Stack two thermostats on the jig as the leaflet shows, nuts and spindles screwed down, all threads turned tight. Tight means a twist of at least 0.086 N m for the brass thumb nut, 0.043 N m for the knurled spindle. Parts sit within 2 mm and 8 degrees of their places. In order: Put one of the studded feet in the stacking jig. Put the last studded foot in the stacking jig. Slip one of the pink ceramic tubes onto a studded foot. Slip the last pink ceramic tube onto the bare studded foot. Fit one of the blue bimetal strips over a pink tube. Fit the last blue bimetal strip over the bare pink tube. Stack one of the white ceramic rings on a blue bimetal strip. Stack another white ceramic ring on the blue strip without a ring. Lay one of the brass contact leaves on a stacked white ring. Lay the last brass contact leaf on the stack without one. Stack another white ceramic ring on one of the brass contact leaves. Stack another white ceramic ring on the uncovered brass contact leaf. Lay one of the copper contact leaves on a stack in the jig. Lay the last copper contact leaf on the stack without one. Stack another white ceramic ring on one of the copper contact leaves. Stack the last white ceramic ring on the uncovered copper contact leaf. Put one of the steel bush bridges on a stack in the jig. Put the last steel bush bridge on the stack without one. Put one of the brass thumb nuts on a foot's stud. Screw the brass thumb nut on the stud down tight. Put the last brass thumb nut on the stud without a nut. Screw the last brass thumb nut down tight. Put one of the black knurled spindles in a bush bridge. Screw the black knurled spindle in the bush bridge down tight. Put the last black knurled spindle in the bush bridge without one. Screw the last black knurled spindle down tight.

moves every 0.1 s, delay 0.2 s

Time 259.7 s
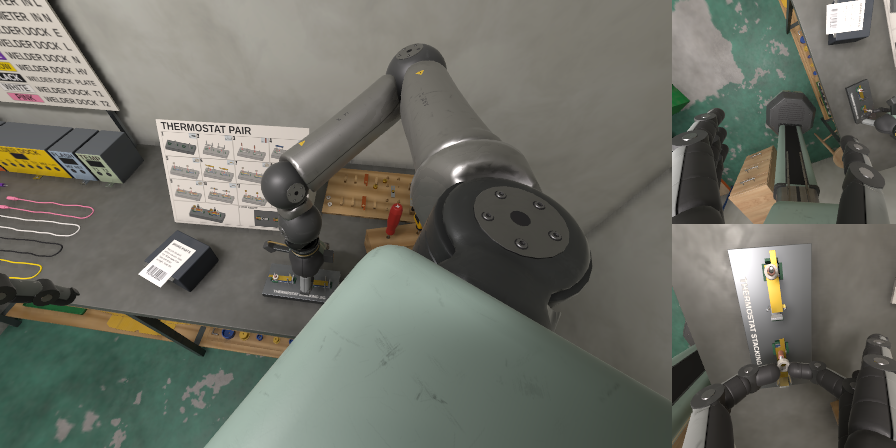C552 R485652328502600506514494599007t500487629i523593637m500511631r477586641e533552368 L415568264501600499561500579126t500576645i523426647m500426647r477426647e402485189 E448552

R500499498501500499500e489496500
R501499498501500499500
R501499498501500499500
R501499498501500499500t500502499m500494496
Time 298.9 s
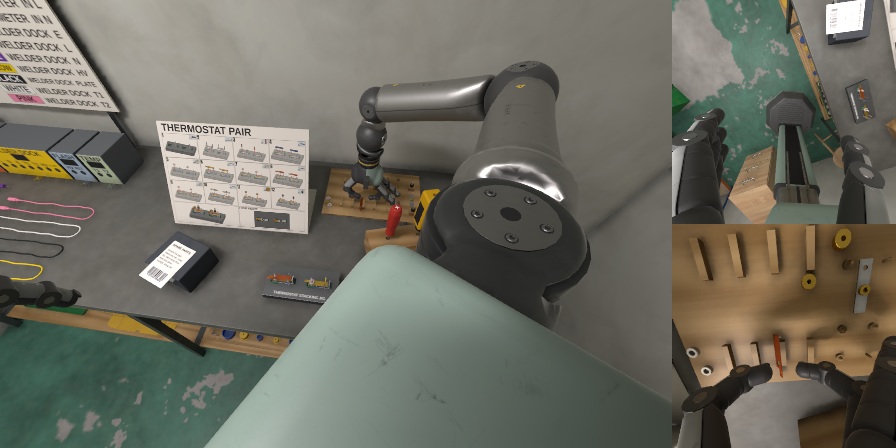C552 R522658398501600500599499486026t500478629i523603629m500521631r477601631e573554357 L415569264501600499561500579126t500576645i523426647m500426647r477426647e402486189 E448552

R484480493498530495500t500488506m500511507
R479489492497538494500t500487511m500510511
R479496489495542494500t500488513m500507511
R482499485494543494500t500491509m500507508e473495511
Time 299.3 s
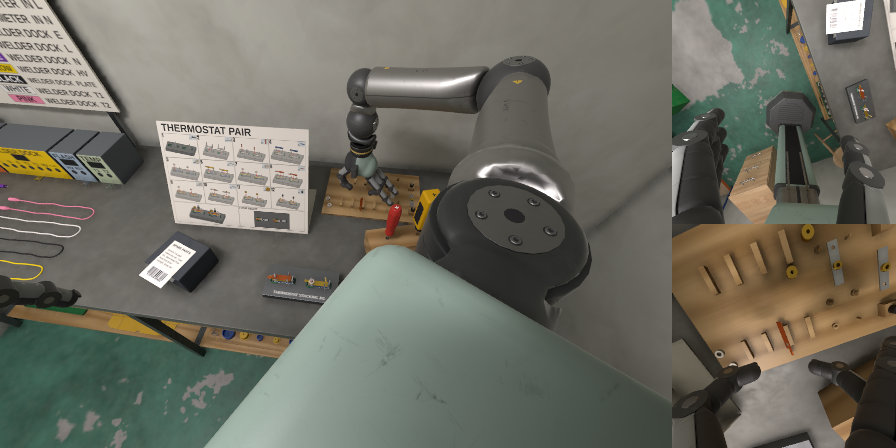C552 R517649397506600497588493453054t500464634i523603629m500535636r477601631e570553359 L415569264501600499561500579126t500576645i523426647m500426647r477426647e402486189 E448552

R486499481493545495500m500505505e480489508
R492498480493544497500e493492503
R500499477493544498500e508499498
R505499477493543499500
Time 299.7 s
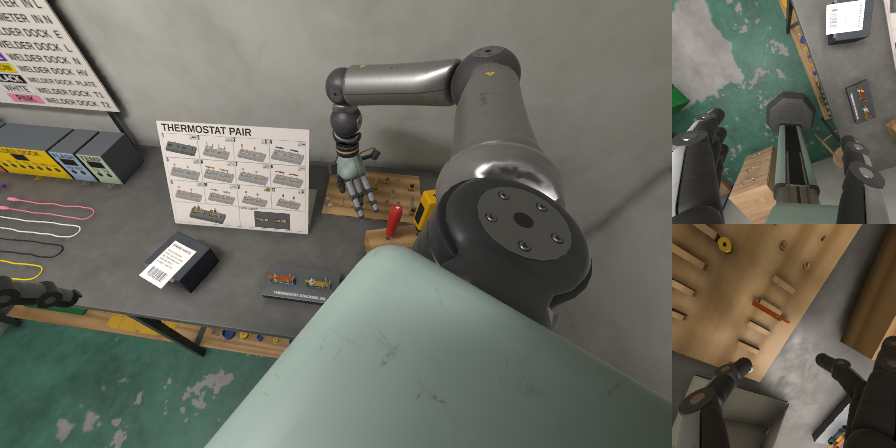C552 R510648390508598483541481411074t500453645i523603629m500545646r477601631e560551363 L415569264501600499561500579126t500576645i523426647m500426647r477426647e402485189 E448552

R509499478492541500500
R510499482493535502500
R509501485495530502500
R506506490496521501500
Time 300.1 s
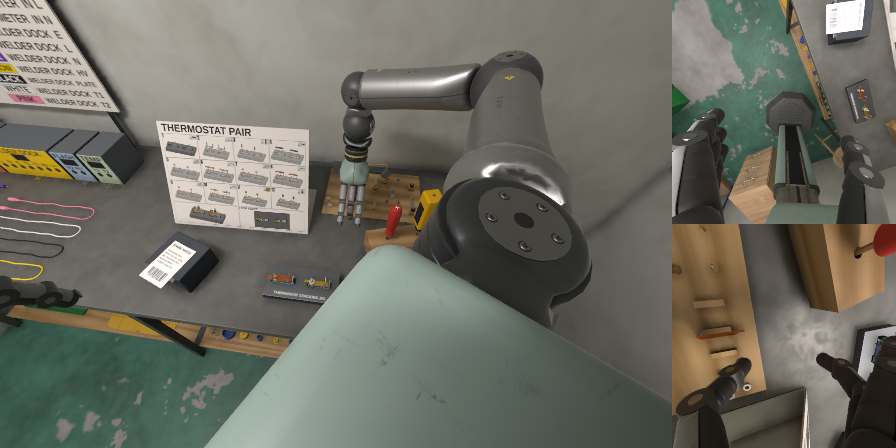C552 R511648381495596471481471406075t500453645i523603629m500545647r477601631e567552360 L415569264501600499561500579126t500576645i523426647m500426647r477426647e402486189 E448552

R504511494498512501500
R502509497
R501504498
hold
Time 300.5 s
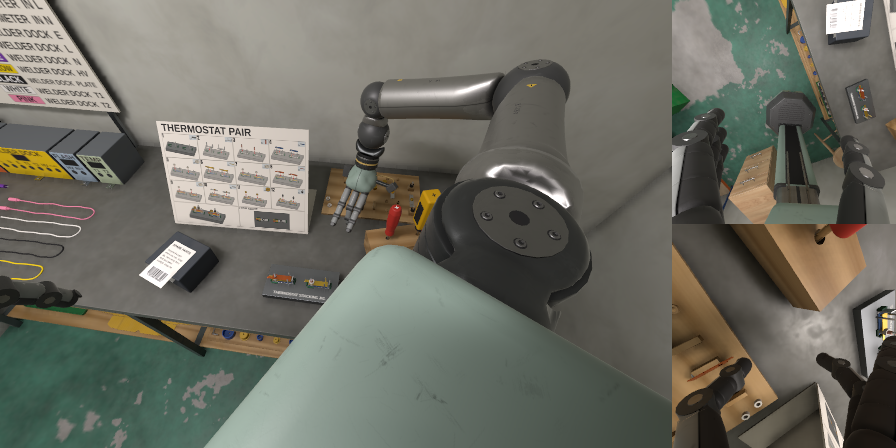C552 R514652377485594470457466416074t500453645i523603629m500545647r477601631e576553356 L415569264501600499561500579126t500576645i523426647m500426647r477426647e402486189 E448552

R501499498500500500500
hold
hold
hold
